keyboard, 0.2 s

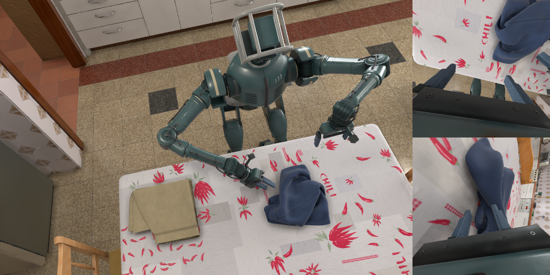R 131 1351 544, 77 60 -22, 58 -80 -15, 45. L 380 1164 656, 0 100 0, -98 0 -22, 110. Base. Camera 1404, -9 85 51, 99 11 0

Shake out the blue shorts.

R> d7 f10 s2 x10
